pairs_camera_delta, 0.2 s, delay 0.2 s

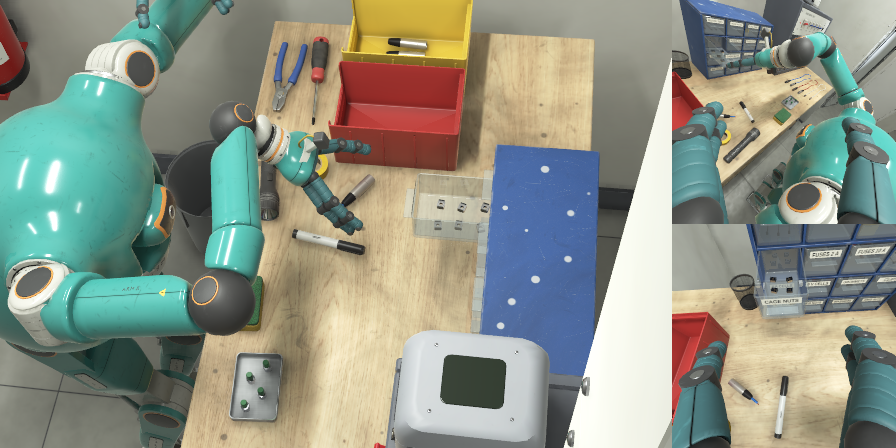R 33 -61 1814, 82 39 43, -15 86 -50, 126, tips 0 -75 146, 12 74 147, -12 74 147. L -248 -349 1839, 39 91 -14, -83 28 -48, 126, tips 0 75 145, 12 -74 147, -12 -74 147. Camera 2654, -8 -51 -86

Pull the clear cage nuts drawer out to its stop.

R: position x=+0 y=+1 z=+2 rotation rx=+0.4 ry=-0.3 rz=+0.2 thumb thumb_x=+0 thumb_y=+0 thumb_z=+0 index index_x=+0 index_y=-1 index_z=+0 middle middle_x=+0 middle_y=+0 middle_z=+0 | L: position x=+1 y=+0 z=+1 rotation rx=+0.0 ry=-0.1 rz=+0.0
